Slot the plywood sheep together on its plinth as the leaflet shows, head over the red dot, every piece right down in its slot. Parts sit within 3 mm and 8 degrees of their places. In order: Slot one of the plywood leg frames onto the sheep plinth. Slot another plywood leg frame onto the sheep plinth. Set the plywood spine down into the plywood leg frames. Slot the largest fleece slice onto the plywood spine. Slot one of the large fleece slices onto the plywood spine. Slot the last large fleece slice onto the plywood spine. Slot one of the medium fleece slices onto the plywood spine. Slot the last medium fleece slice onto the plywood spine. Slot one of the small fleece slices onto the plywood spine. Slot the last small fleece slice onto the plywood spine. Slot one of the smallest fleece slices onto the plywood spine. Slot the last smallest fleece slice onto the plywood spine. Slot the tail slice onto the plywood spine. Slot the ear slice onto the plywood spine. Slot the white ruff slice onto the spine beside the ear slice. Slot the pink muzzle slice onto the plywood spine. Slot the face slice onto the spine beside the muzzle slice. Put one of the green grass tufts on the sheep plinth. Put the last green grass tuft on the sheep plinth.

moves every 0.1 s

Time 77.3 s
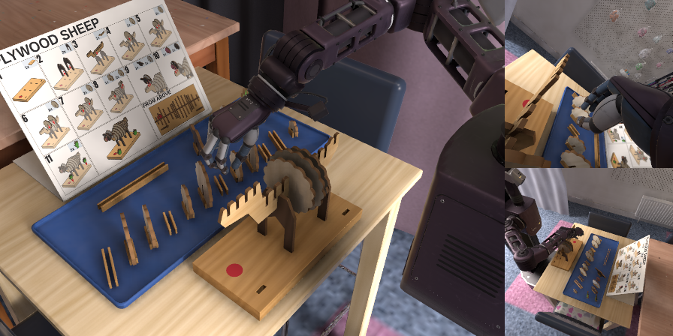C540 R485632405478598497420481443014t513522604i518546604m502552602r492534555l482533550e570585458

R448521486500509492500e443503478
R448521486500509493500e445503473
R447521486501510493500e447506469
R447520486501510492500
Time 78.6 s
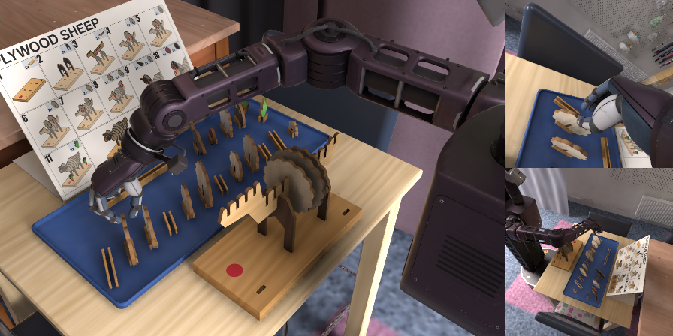C540 R445648395500600500407500464014t513522604i518546604m502552602r492534555l482533550e527595429

hold
hold
R502499500
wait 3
Rt500502501i502509502m503502503
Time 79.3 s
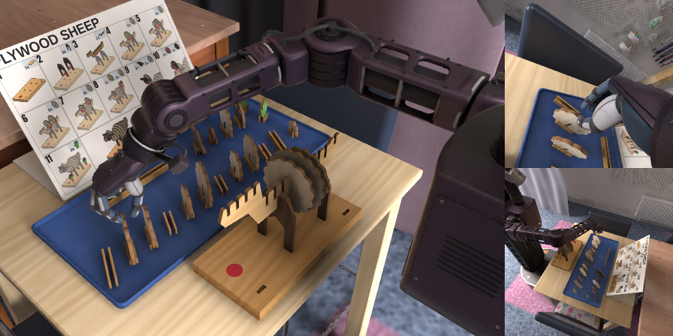C540 R445648395500600500407500464014t513522604i518546604m502552603r492534555l482533550e527594429

hold
Rt500502500m502502502
R500500499
R500502499
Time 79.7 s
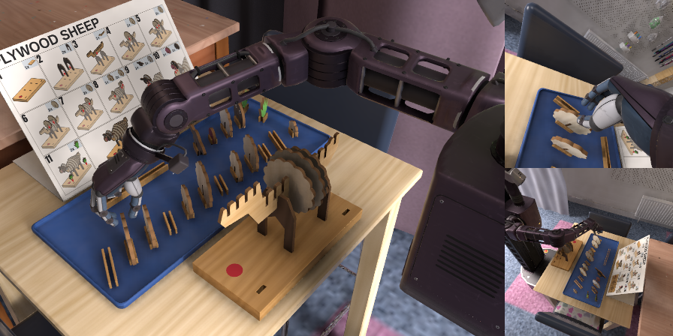C540 R445648395500600500407500464017t513525605i520554606m505554605r492534555l482533550e527595429

R501505498
R501509498
R501512499500501500500
R500514499
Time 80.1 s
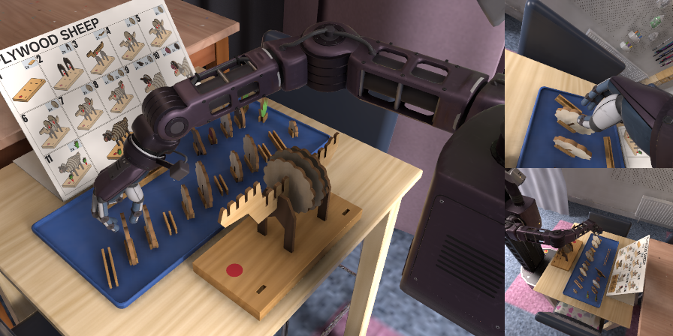C540 R445652395500600500407500464017t513525604i520555606m505555605r492534555l482533550e527597429

R500515499
R501510499
R501503499
hold
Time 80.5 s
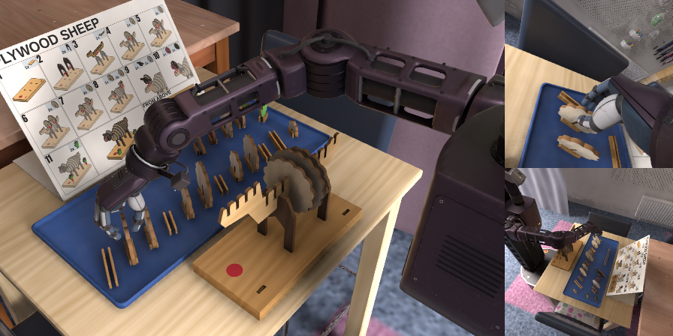C540 R445656395500600500406500465017t513525604i520555606m505555605r492534555l482533550e527599429

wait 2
Rt499505500i498496499m499496499
Rt500506499m499495498
Rt500506499i499495498
Rt501507499i500495499m499495498
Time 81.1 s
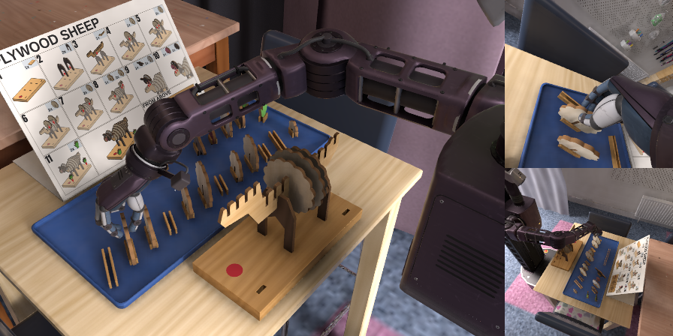C540 R445656395500600500406500465008t513530604i518551605m504550604r492534555l482533550e527599429

Rt501506499i500495498m500496498
Rt501506499i499495498m500496498
Rt501507498m500496497
Rt500508498i499495498m500496498
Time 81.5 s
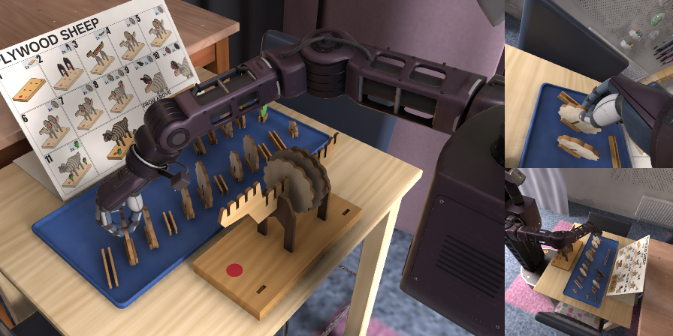C540 R445656395500600500406500465002t513532604i518547603m503547602r492534555l482533550e527599429

Rt500509497
hold
Rt501508497
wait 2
R500489499e501491500
R501476499e502483501
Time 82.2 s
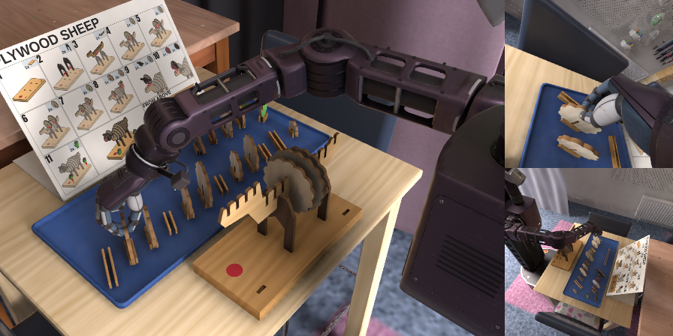C540 R445655395500600500406500465002t513533604i518547603m503548602r492534555l482533550e527598429

R503462499500499500500e504478503
R507455500500498500500e506475505
R518455501500496500500e514473513
R530459502501493500500e520474519
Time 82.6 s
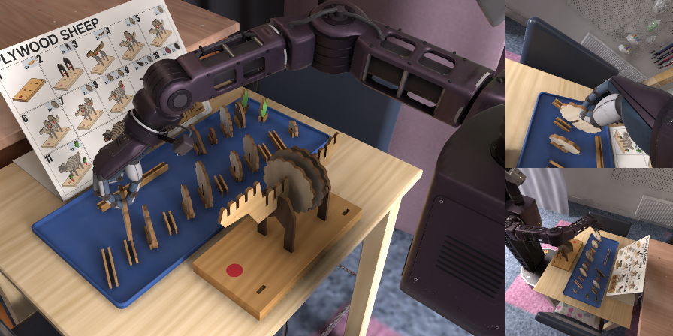C540 R449638395500600500408500462002t513533604i518547603m503547602r492534555l482533550e530587432

R539465503501491499500
R544469503501490498500
R546472503500490498500
R547473504500489498500
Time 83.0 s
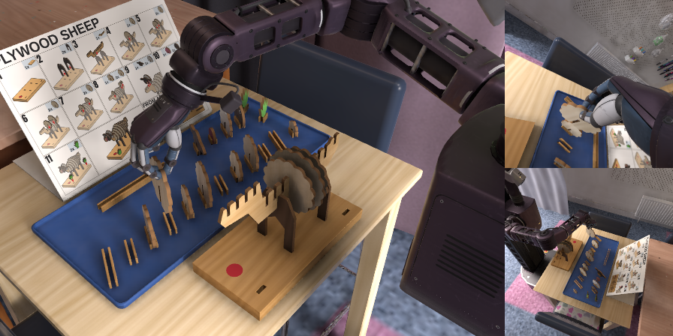C540 R468623397501600501414502448002t513533604i518547603m503547602r492534555l482533550e546578444

R546473503501489498500
R546473503501489498500e532487516
R547472503501489498500e532488514
R547472503501489498500e533490513
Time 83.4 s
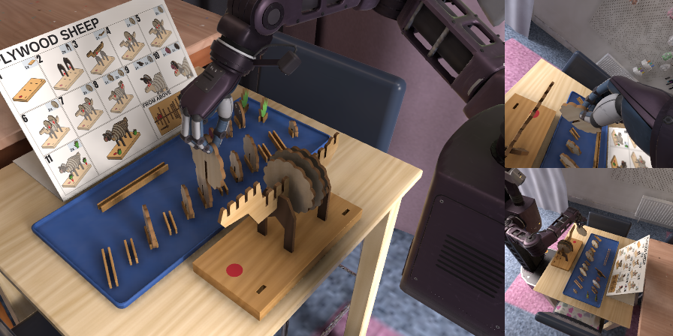C540 R485613398502600503422504437002t513533604i518547603m503547602r492534555l482533550e556574449

R546473503500489498500e531492511
R545475503500489498500
R545484503501489498500
R542496502501490498500
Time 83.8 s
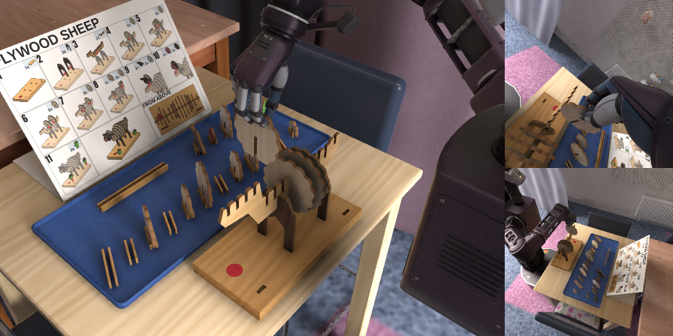C540 R504604400503600505433505426002t513533604i518547603m503547602r492534555l482533550e570572454

R528510501500493498500
R512518500
R503515499
R500506499500499499500
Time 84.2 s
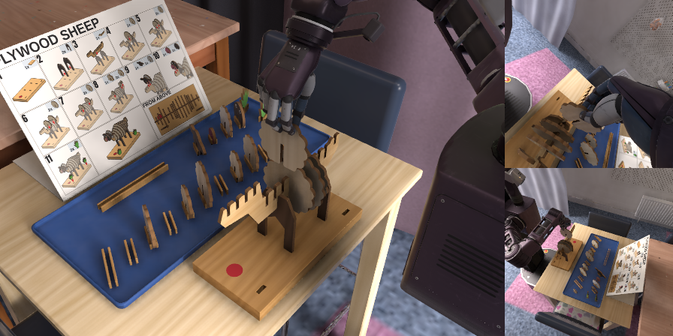C540 R512608401504600505438506422002t513533604i518547603m503547602r492534555l482533550e575576457

hold
hold
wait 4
R499500498
hold
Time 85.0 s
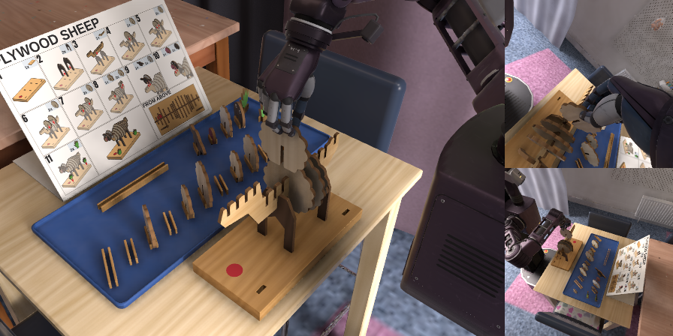C540 R512609401504600505438506422002t513533604i518547603m503547602r492534555l482533550e574576457

hold
hold
R501500500501500501500
R502501500501500502500
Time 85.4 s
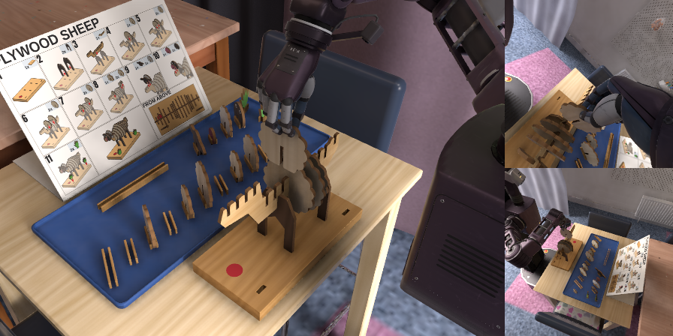C540 R512609401503600505438506422002t513533604i518547603m503547602r492534555l482533550e574576457

R502505499501500502500
R501510499
R500516499e503504502
R499520499
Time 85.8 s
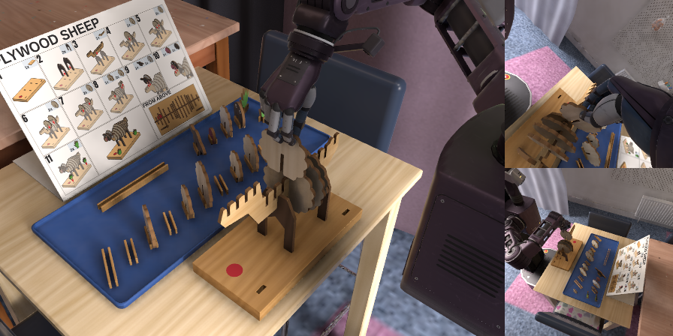C540 R512614401502600506438506422002t513533604i518547603m503547602r492534555l482533550e576578458

R500522499
R500523499
R500523499
R500523499
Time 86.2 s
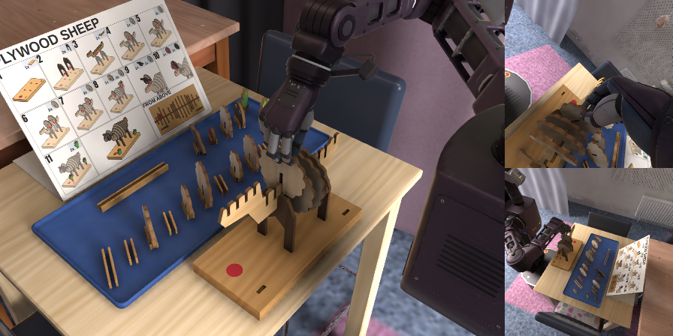C540 R512624401502600506438506422002t513533604i518547603m503547602r492534555l482533550e575582459

R500522499501500499500
R500521498503500498500
R499516497507500495500
R498509497510500492500
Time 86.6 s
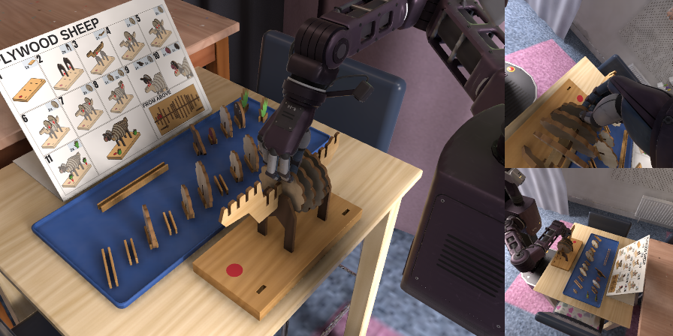C540 R512632401507599512439514422002t513533604i518547603m503547602r492534555l482533550e572585459

R498505498510500492500
R499503498508500494500e485488492
R500502499
hold
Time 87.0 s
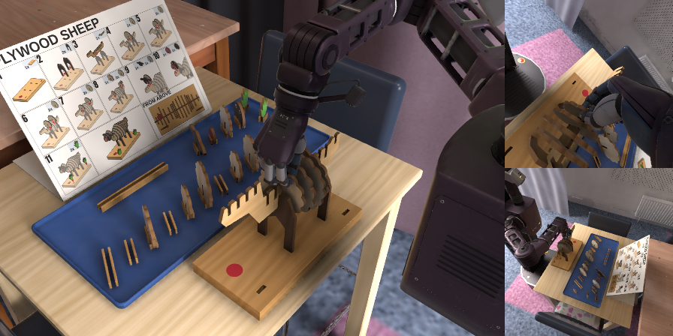C540 R512633401514597521440525424002t513532604i518547603m504547602r492534555l482533550e566581456

R500500499500500499500
hold
hold
Rt499497501i499502500m500502500
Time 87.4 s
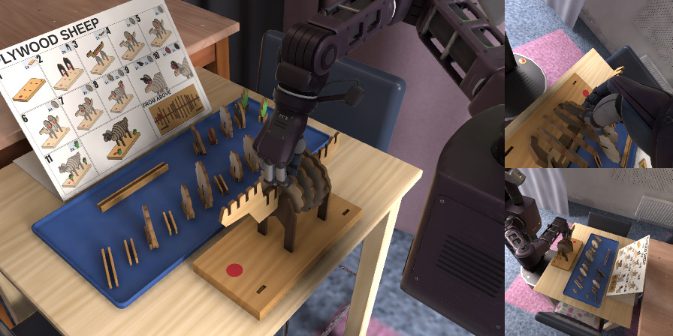C540 R512633401515597521440526424003t513532604i517547603m504547602r492534555l482533550e566581456

Rm501502500
Rt499497501
Ri500502500m500502500
Rt500500501i500502500m500502500
Rt500501500m499502500
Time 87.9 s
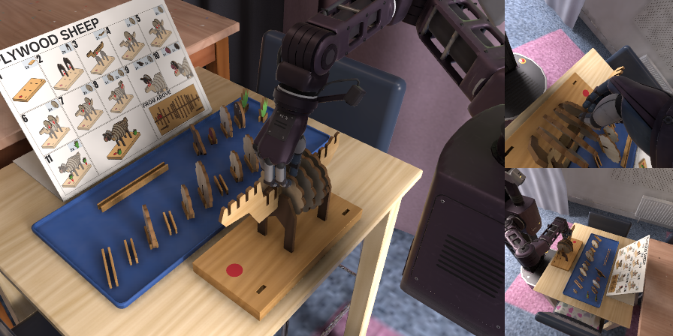C540 R512633401515597521440526424008t512529605i517550603m504550602r492534555l482533550e566581456

Ri500502500m500502500
Ri500502500m500502500
Rm500502500
Ri501502500m500502500
Ri501502500m500502500
Rm500502500
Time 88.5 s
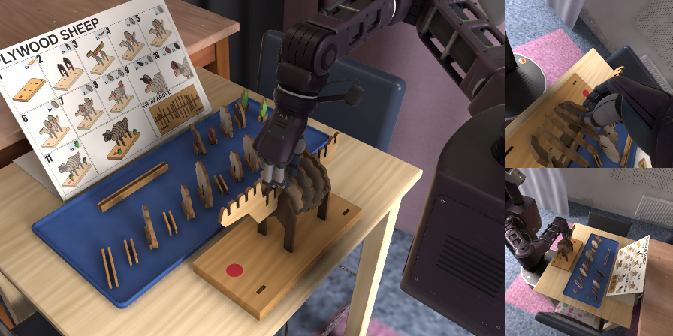C540 R512633401515597521440526424010t512531605i518554603m504553602r492534555l482533550e566581456

Ri500502500m500502500
R499494498i500502500m500502500
R499484498i500502500m500503500
R493482502500502502500i500503500m500502501
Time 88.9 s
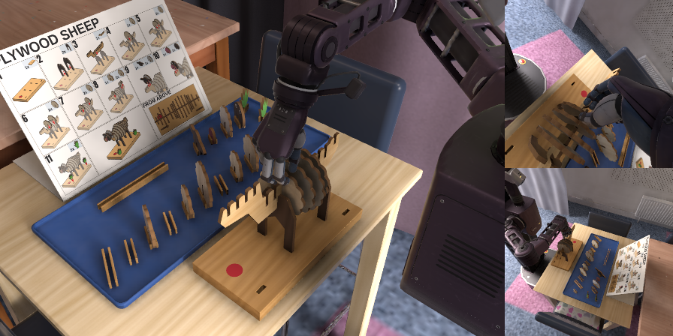C540 R512629401515597521440526424013t512531605i518556603m504556602r492534555l482533550e566579455

R484489510501506504500i500501501m500500501
R475501519501510507500i500498501m500498501
R469513525501512509500e501509503
R467521527501513509500i500498501m500499501e499512503
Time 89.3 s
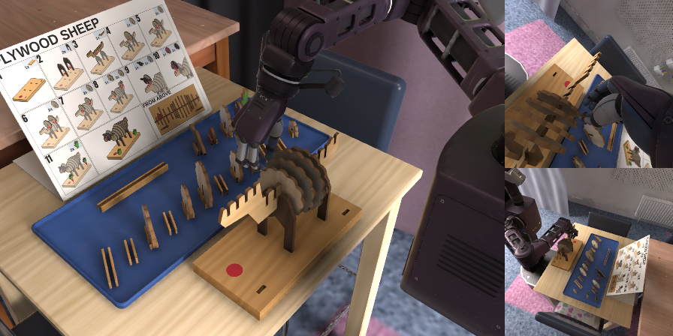C540 R501631409508598520428520434012t512531605i518555604m504555603r492534555l482533550e566580456

R466524527501514509500i500500501e498513503
R466523527501513510500i500501501
R466523528502513510500i500502500m500501501
R468523527502513510500i500501500
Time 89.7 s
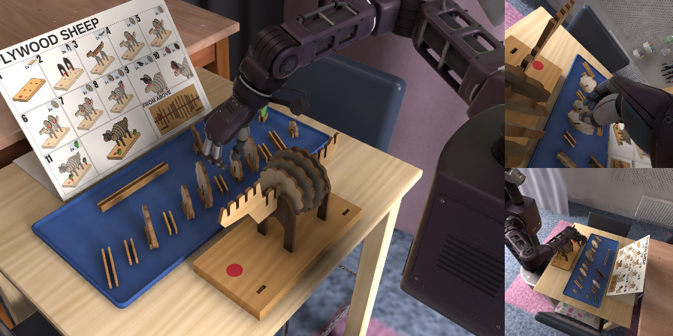C540 R486640421500598521414510449013t512530605i518556605m504555604r492534555l482533550e564586457

R468523525501513510500
R472519522501511509500m500501501
R478515517501509507500
R486510511501506505500
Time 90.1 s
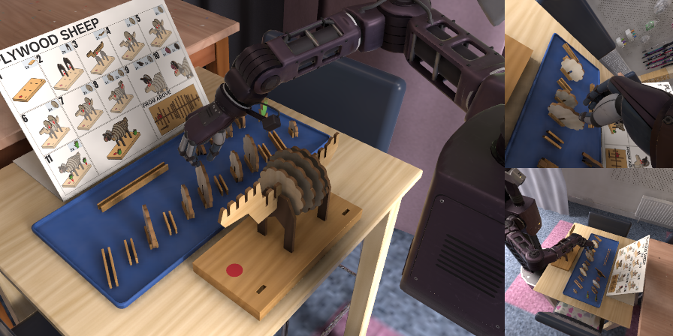C540 R475648430492597522407501463013t512530605i518556605m504557605r492534555l482533550e561594456

R494505504
hold
hold
hold
hold
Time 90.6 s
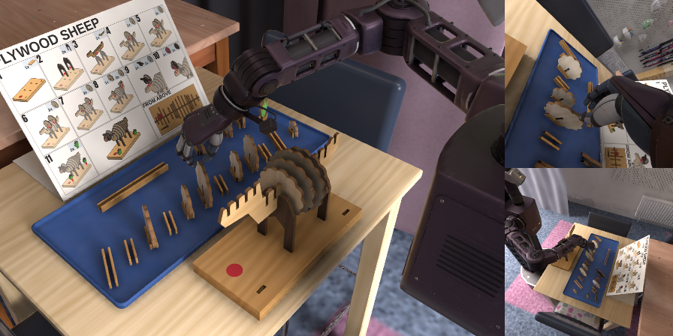C540 R475648431491597523407500464013t512530605i518556605m504557605r492534555l482533550e560595456

R500508499t500494500i502498500m502498500
R501515499
R500517499m501498500e499508500
R500515499e497505499
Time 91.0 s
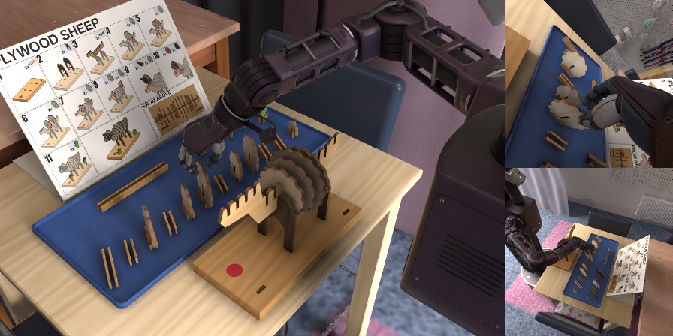C540 R475654431491597522407500464017t512525605i520555605m505555605r492534555l482533550e560597456

R500509499
hold
hold
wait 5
Rt501508499i499498500m499496499
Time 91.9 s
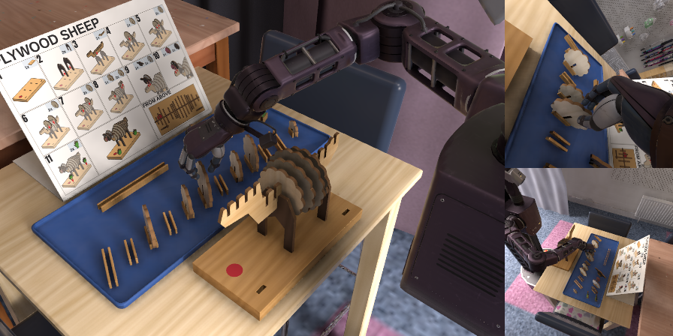C540 R475656431491597523407500464017t512525605i520554605m505554605r492534555l482533550e560598456

Ri499495498m499495498
Rt501508498
Rt501508498i499495499m499495498
Rt501508498i499496499m499496498
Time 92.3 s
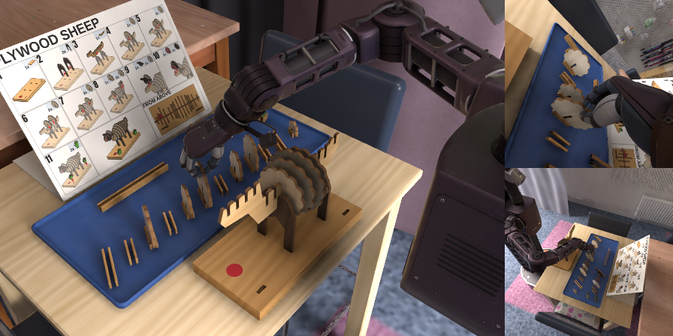C540 R475656431491597523407500464004t513533603i518550604m504549603r492534555l482533550e560598456

Ri499496499m499496498
Rt500508498i500495498m500496498
Rt500509497
Rm500496498
hold
Rt501509497
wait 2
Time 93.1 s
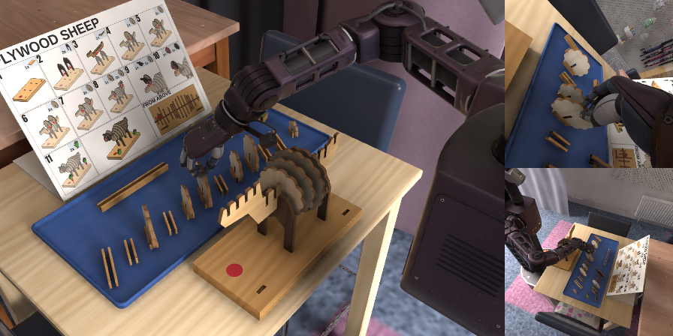C540 R475656431491597523407500464002t513534604i519549604m503549603r492534555l482533550e560598456

R500488499
R500475499
R501462498
R503454498
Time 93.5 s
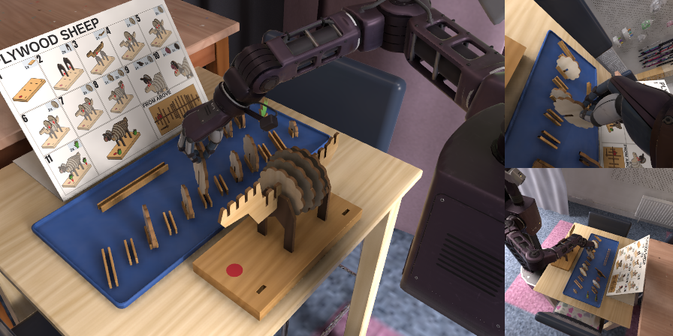C540 R475644431491597523407500464002t513534604i519549604m503548603r492534555l482533550e561593456

R508450496500498500500
R514450495500495499500
R525454492501492499500e522475502
R534461489501489499500
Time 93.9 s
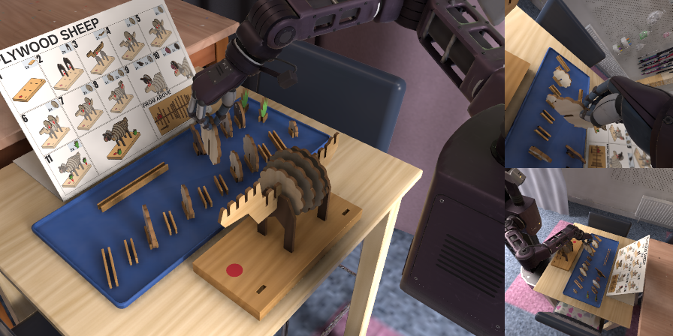C540 R483625429490597523410501456002t513534604i519549604m503548603r492534555l482533550e567583457

R541466487501487498500
R543470487501487498500
R543471487501486498500
R544471487501486498500
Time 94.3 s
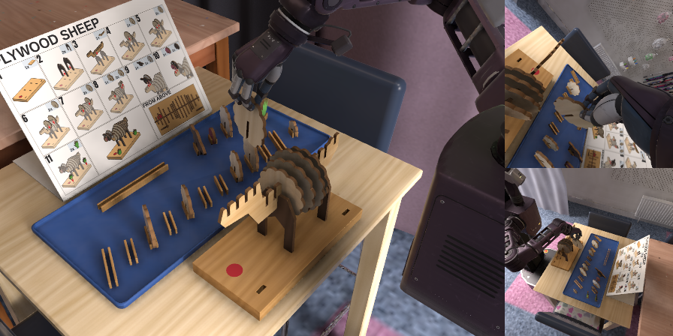C540 R500612424487597522420503440002t513534604i519549604m503548603r492534555l482533550e580579459

R544471486501486498500e533492501
R545473486501486498500e531493499
R543483487500486497500e529499500
R540495488500487497500
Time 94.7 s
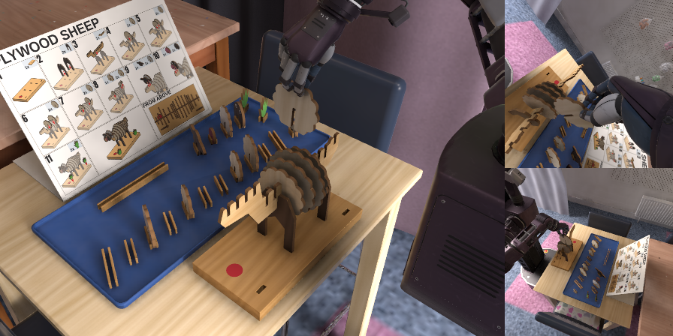C540 R519603419485597520434505425002t513534604i519549604m503548603r492534555l482533550e593576459

R526509492500491498500
R512518496500495499500
R503515498
hold
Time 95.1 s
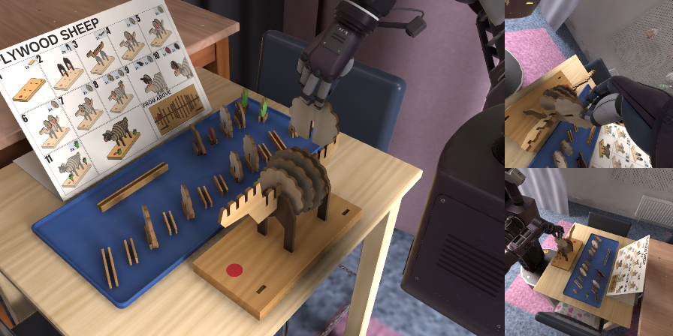C540 R524608417484597519439506421002t513534604i519549604m503548603r492534555l482533550e599580459

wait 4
R499501499
hold
hold
hold
